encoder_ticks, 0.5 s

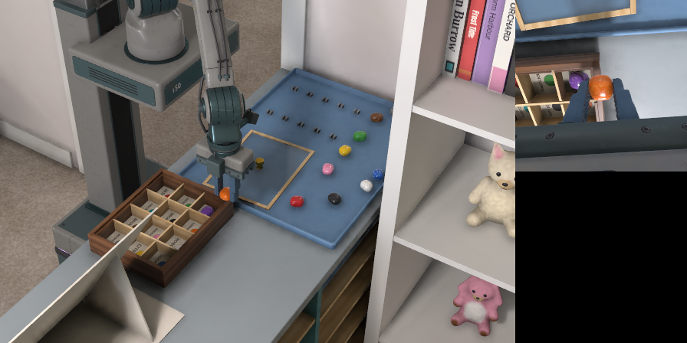R joints 29 43 -12 88 11 49 43, 518 -346 91, 0 0 -100, 100 3 0, 27. Torso joints 492. Base. Camera 1302 -1418 1291, -42 63 -65, 84 55 0
2378,2541,1910,3054,2176,2611,2540,27,492,0,0,2048

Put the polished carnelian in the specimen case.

2471,2579,1909,3006,2182,2621,2453,24,492,0,0,2048
